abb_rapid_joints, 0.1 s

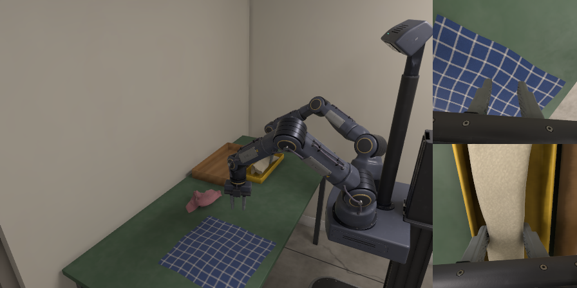R joints 22 62 10 58 -33 52 -90, 629 -364 57, 11 0 -99, 99 0 11, 47. L joints 17 41 16 92 -39 53 -51, 509 262 142, 0 0 -100, -95 -32 0, 37. Torso joints 583. Base. Camera 7 1233 922, 48 -78 -40, -86 -51 -4
T_ROB_R: MoveAbsJ [22.0,62.0,9.8,58.3,-33.3,51.7,-90.3], vmax, fine, tool0;
T_ROB_R: g_MoveTo 46.9;
T_ROB_L: MoveAbsJ [16.9,40.7,16.0,92.5,-39.2,52.8,-50.7], vmax, fine, tool0;
T_ROB_L: g_MoveTo 36.8;
Set_torso [583.1];
Set_base [0.0,0.0,0.0];

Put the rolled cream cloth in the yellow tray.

T_ROB_R: MoveAbsJ [22.8,63.1,9.8,59.5,-34.5,43.2,-89.4], vmax, fine, tool0;
T_ROB_R: g_MoveTo 36.9;
Set_base [-0.2,0.0,0.0];
